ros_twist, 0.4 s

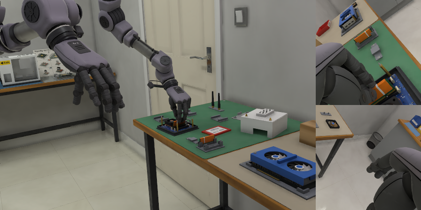R 401 -300 303, 0 0 -100, 100 0 0, 96, tips 15 -12 123, 26 105 124, 5 106 125, -16 106 122, -40 102 103. L 238 343 49, 6 -4 -100, -90 42 -7, 0, tips 16 -44 122, 21 -57 127, 5 -56 126, -12 -43 55, -28 -40 51. Base. Camera 893 -809 475, -53 81 -26, 84 53 -7

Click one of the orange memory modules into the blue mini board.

right_twist: {linear: {x: 0.000, y: 0.000, z: 0.000}, angular: {x: 0.00, y: 0.00, z: 0.00}}
right_gripper: {position: 0.096}
right_thumb: {thumb_x: 0.000, thumb_y: 0.000, thumb_z: 0.000}
right_index: {index_x: 0.000, index_y: 0.000, index_z: 0.000}
right_middle: {middle_x: 0.000, middle_y: 0.000, middle_z: 0.000}
right_ring: {ring_x: 0.000, ring_y: 0.000, ring_z: 0.000}
right_little: {little_x: 0.000, little_y: 0.000, little_z: 0.000}
left_twist: {linear: {x: -0.004, y: 0.003, z: -0.005}, angular: {x: 0.00, y: 0.00, z: 0.00}}
left_gripper: {position: 0.000}
left_thumb: {thumb_x: 0.002, thumb_y: -0.008, thumb_z: -0.015}
left_index: {index_x: 0.000, index_y: 0.008, index_z: -0.008}
left_middle: {middle_x: 0.000, middle_y: 0.008, middle_z: -0.007}
left_ring: {ring_x: 0.000, ring_y: 0.000, ring_z: 0.000}
left_little: {little_x: 0.000, little_y: 0.000, little_z: 0.000}
cmd_vel: {linear: {x: 0.000, y: 0.000}, angular: {z: 0.000}}
